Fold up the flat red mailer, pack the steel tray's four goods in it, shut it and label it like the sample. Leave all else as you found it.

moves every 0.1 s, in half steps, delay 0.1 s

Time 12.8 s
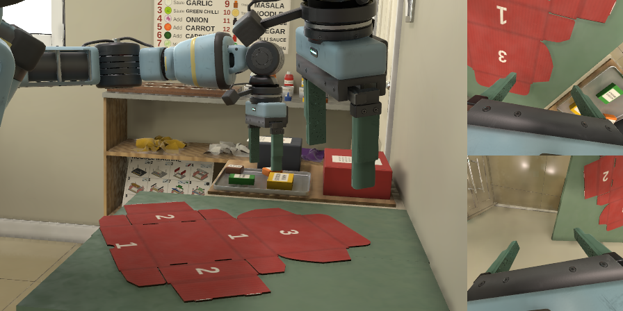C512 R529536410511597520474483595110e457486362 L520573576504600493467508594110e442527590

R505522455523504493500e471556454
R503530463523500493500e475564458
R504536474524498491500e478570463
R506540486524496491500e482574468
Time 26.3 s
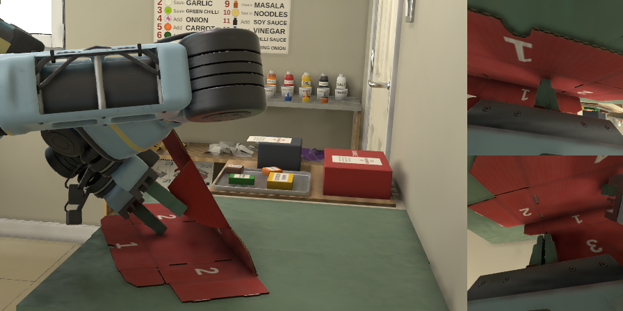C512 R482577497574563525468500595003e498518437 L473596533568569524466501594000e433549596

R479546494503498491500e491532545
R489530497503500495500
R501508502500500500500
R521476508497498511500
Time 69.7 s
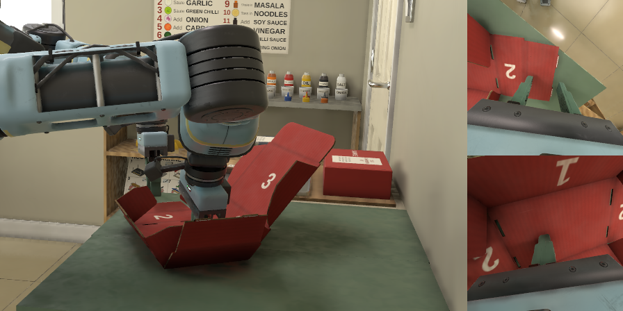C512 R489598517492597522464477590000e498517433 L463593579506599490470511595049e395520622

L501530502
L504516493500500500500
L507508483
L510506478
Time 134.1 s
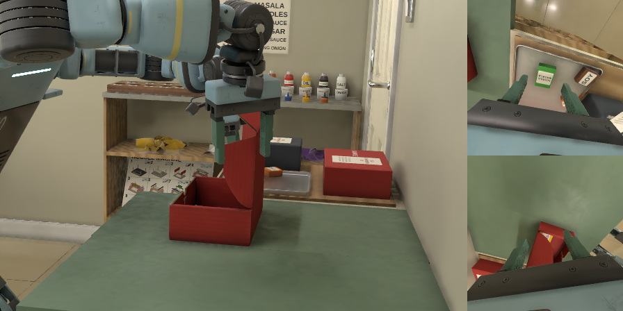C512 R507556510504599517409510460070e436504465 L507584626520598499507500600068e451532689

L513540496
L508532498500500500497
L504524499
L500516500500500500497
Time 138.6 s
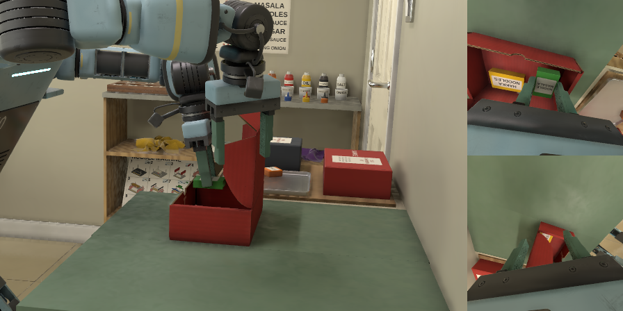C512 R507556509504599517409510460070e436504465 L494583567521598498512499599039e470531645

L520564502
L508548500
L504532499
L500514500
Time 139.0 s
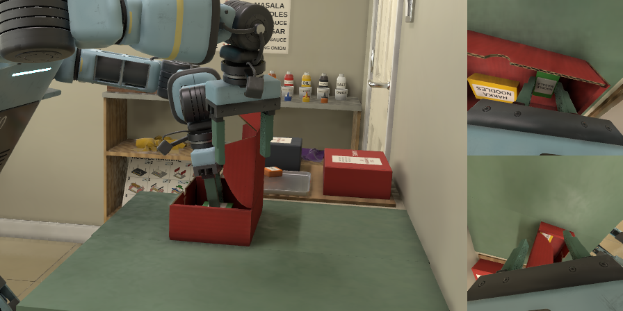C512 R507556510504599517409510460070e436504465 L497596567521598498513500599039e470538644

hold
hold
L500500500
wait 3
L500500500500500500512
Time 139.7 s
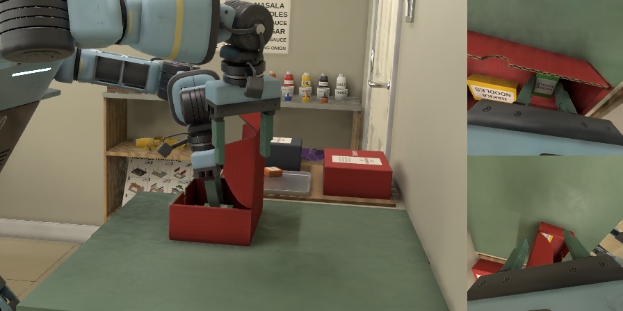C512 R507556510504599517409510460070e436504465 L498596567521598497513500599039e469539644

hold
hold
hold
L498490501
L494468502
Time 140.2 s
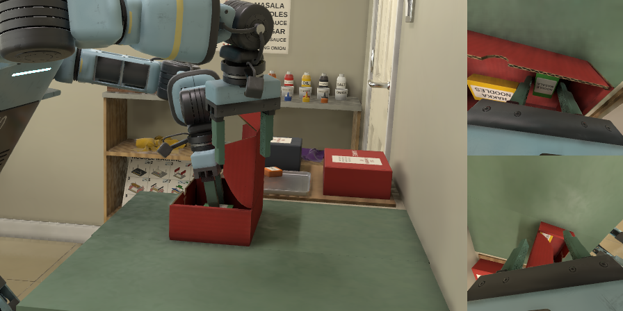C512 R507556510504599517409510460070e436504465 L498596567521598497513500599051e469539644

L484440503
L469414501
L465412517501506502504
L481442556501516502500e493466561
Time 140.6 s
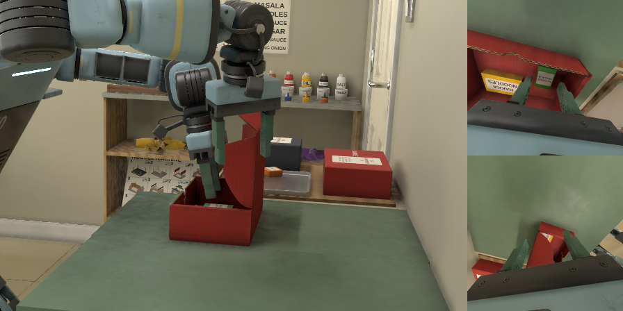C512 R507556510504599517409510460070e436504465 L494584568521598497513500599051e470534645

L501476594501526502504e482482598
L515496617501534502500e469496618
L524504620501536502500e461504612
L536508617501536502500e455506606
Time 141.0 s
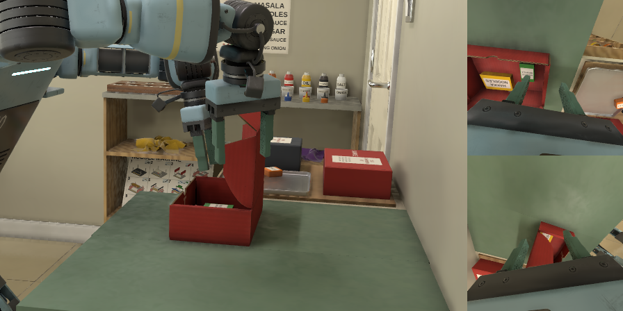C512 R507556510504599517409511460070e436504465 L492576585519598494530500595059e466529663

L549508613502538499500e454502589
L560510609502540499500
L568510607501542502503
L569512604501540502500
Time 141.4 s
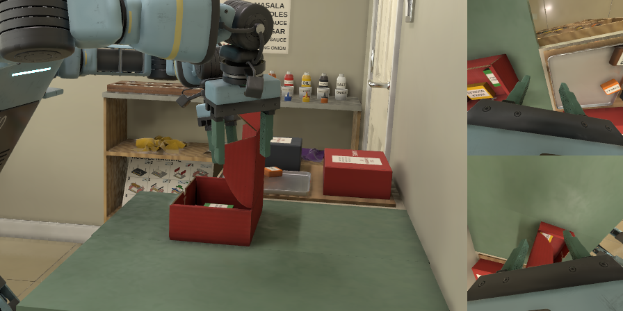C512 R507556510504599517409511460070e436504465 L502578609517598490555499583059e456530682

L571510604502540499500
L571510604502542499500e488498516
L569510604502542499500e494496508
L569510604502542499500e501500498
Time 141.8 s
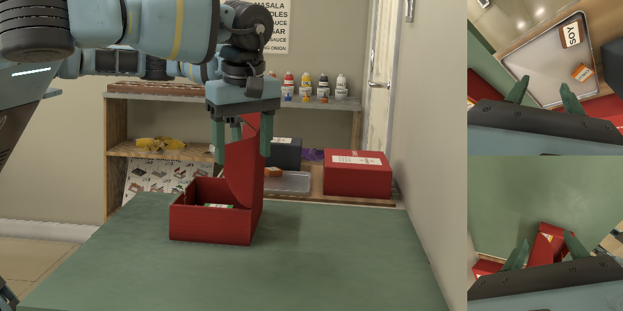C512 R507556510504599517409510460070e436504465 L517580632512598486578500563062e451531689

L558508589502534499500e509502489
L531506547500520500500
L510500512
hold
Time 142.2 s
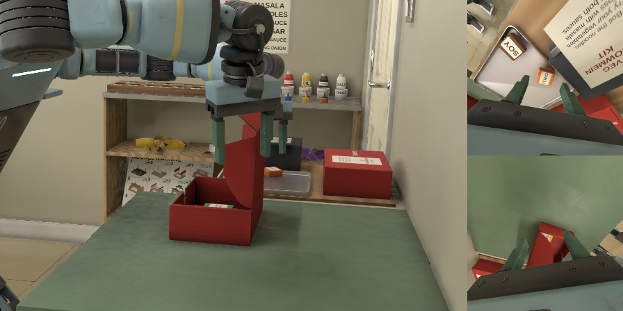C512 R507556510504599517409510460070e436504465 L528582650507598484590500543062e452532688

hold
hold
L505520488502498499497
L510540478
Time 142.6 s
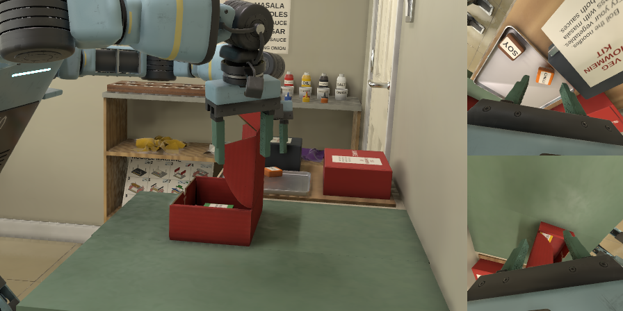C512 R507556510504599517409510460070e436504465 L528582650508598484590500543062e452532688

L509546476502500501497
L507538483
L503532491500500500497
L499528498
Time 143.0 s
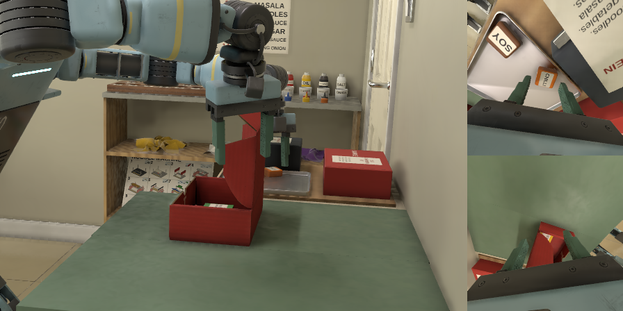C512 R507556510504599517409510460070e436504465 L530590645507599485590500543056e455535684

hold
L500504500
L500500500
L500500500500500500497
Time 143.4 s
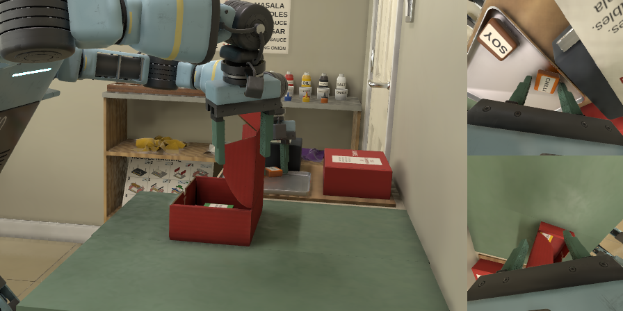C512 R507556510504599517409510460070e436504465 L530594645508599485590500544053e455537683

hold
L500500500500500500497
hold
L500500500500500500497
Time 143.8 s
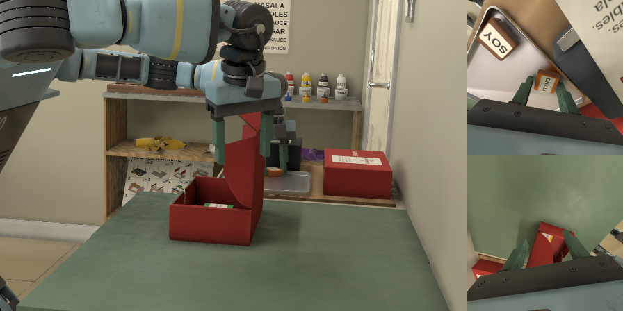C512 R507556510504599517409510460070e436504465 L530594645508599485590500544047e455537683

hold
L500500500500500500497
hold
L500500500500500500497
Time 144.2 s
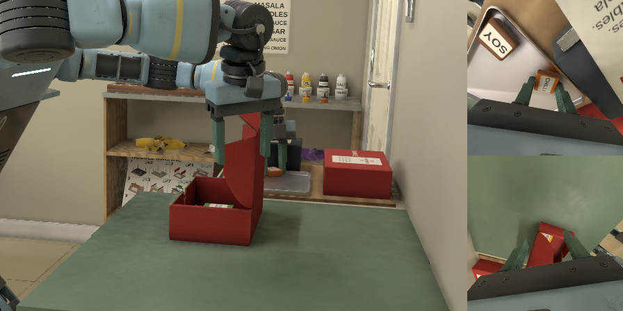C512 R507556510504599517409510460070e436504465 L530594645508599485590500543041e455537683

hold
L500500500500500500497
hold
hold
L500500500500500500497
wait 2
L494472494500496500500
L484444482498488501500
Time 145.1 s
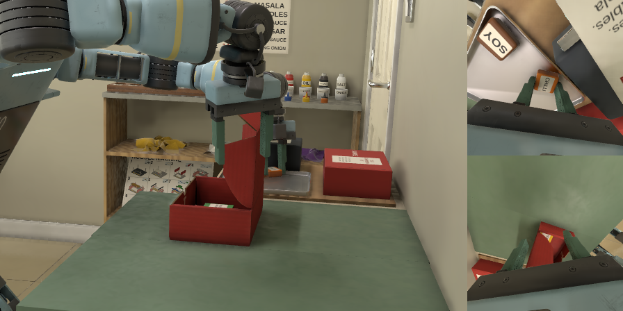C512 R507556510504599517409510460070e436504465 L530594645508599485590500544039e455537683

L469430459498476499500e491468517
L452436437500464500500e490468516
L440456418500452500500e497482505
L430480408501444502500e505494494
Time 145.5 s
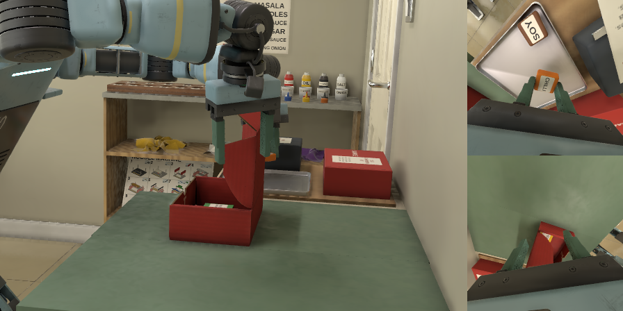C512 R507556510504599517409510460070e436504465 L524581637511598486581500558039e453531687

L427494403501442502500e510496486
L426494401500442500500e518494476
L424492402498440501500
L427492403499442502500
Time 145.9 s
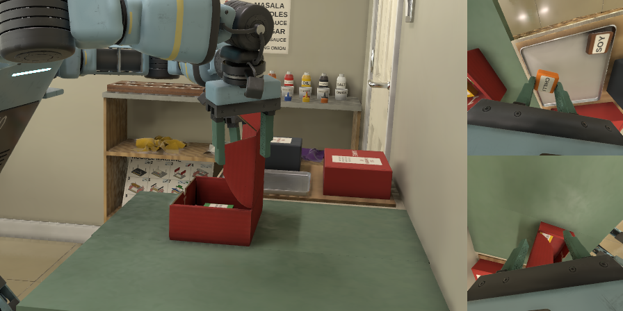C512 R507556510504599517409510460070e436504466 L509578617516598492551499586039e456530684

L436494400499452502500
L447494393500462500500e541494416
L461496386500476500500e541492402
L472498381500488500500e536496393
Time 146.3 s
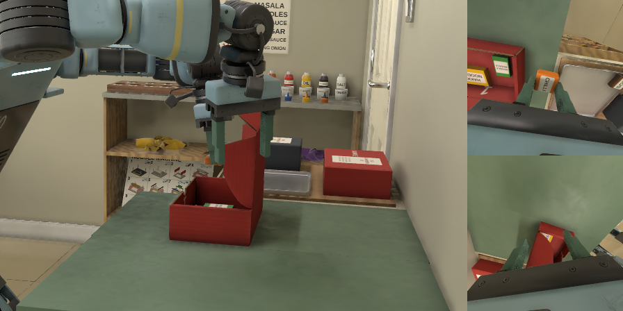C512 R507556510504599517409510460070e436504466 L495577595518598497518500598039e463529670

L480500381e528498387
L482502380498498501500e520498387
L489510388
L496522405
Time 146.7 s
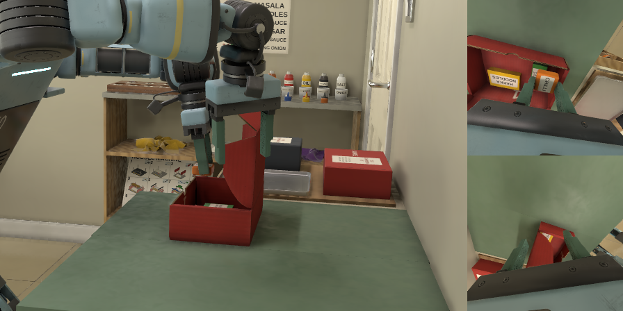C512 R507556510504599517409510460070e436504466 L490577569518598498512500599039e470528646

L511546434
L522566462
L523572485
L517562495
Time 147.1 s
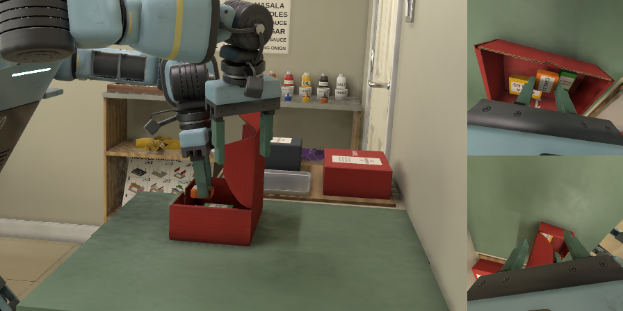C512 R507556510504599517409510460070e436504465 L492586554517598498512500599039e470534630

L508548498e497518497
L502532499
L500514500
hold
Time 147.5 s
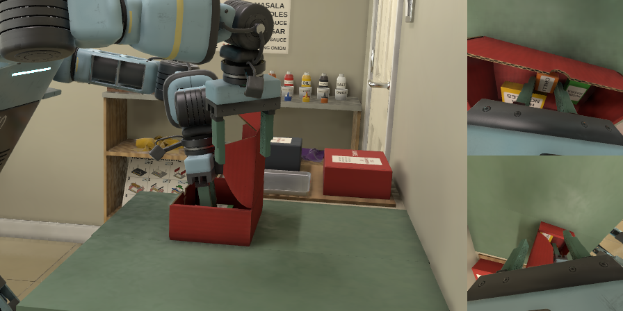C512 R507556510504599517409511460070e436504465 L495596553518598498512500599039e470538629

hold
L501502502500500500512
hold
hold
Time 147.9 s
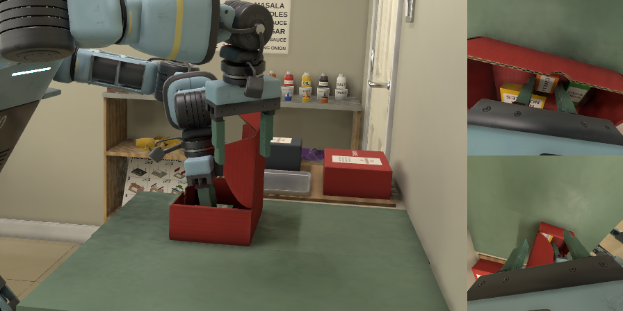C512 R507556510504599517409510460070e436504465 L495596553518598498512500599047e470538629

L498500501
L496486501
L494462502
L487434506
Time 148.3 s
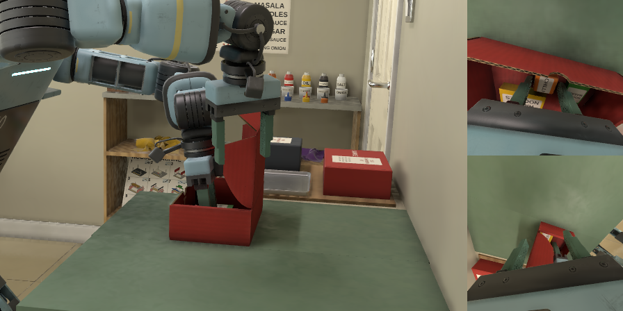C512 R507556510504599517409510460070e436504465 L494596553518598498512500599051e470538629

L477412513
L477418534501500502503
L490444564501502502500e503466564
L502474589500502500503
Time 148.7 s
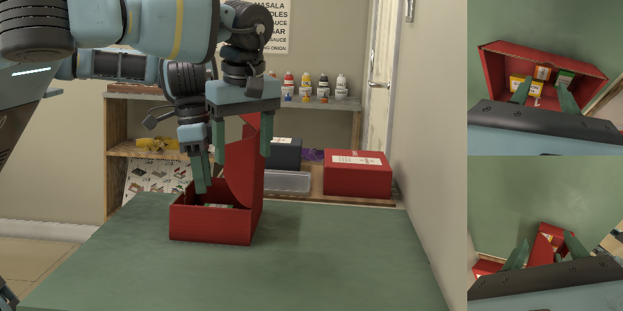C512 R507556510504599517409510460070e436504465 L490580556518598497512500599054e471531634

L512492607500504500500
L515500612501504502503
L516504614
L516506614502504499500e468498602
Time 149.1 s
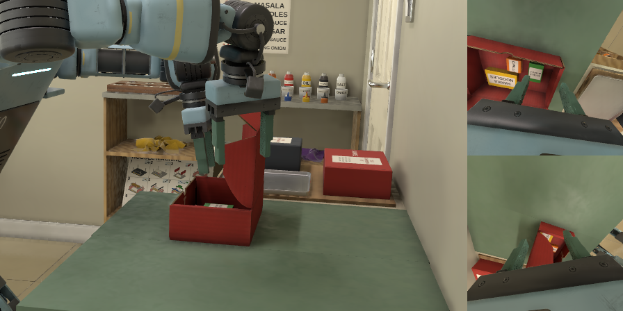C512 R507556510504599517409510460070e436504465 L492576578518598497515501599060e468529655

L517506616e460496602
L518508614500504500500e455500593
L520512613501506502500e451504586
L522514613501506502503e446504583
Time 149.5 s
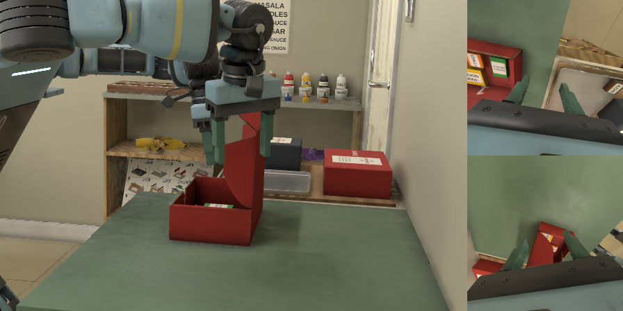C512 R507556510504599517409511460070e436504465 L495578602518598497517500598060e460529677

L522512613500506500500e442502578
L520512613500506500500
L520512615502506499500
L522512613502506499500
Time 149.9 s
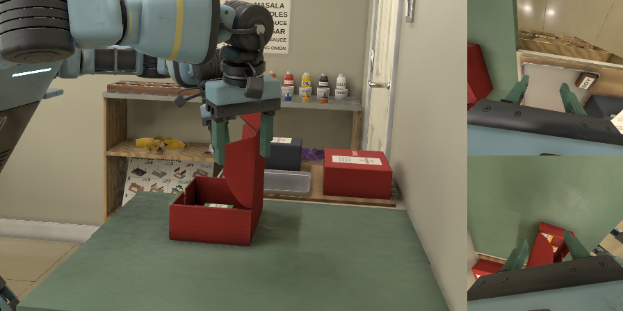C512 R507556510504599517409510460070e436504465 L499580627517598496522501598063e447530693

L522514614500506500500
L516510587
L507506544
L502500508
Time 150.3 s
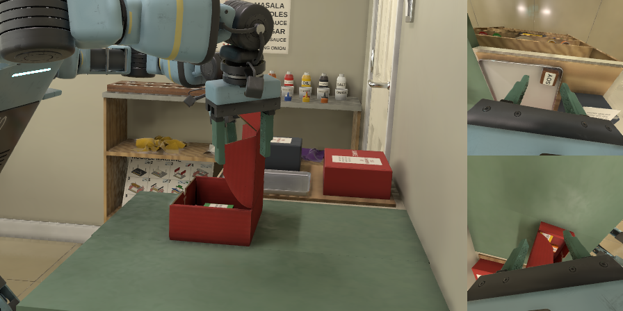C512 R507556510504599517409510460070e436504465 L503583650517598495526501597063e436531703

hold
hold
hold
L513522496500502500497e514500490
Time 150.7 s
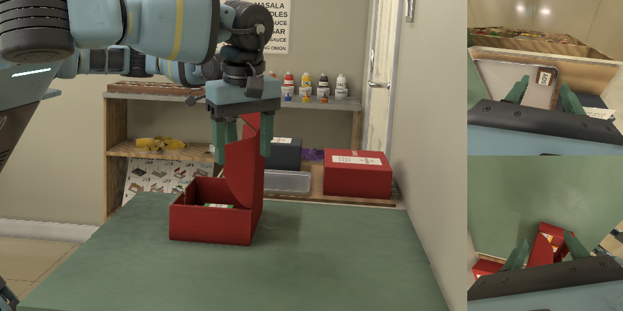C512 R507556510504599517409510460070e436504465 L503583651517598495526500597063e436531704

L524542491
L520544492502500499497
L508534498
L500518500500500500497
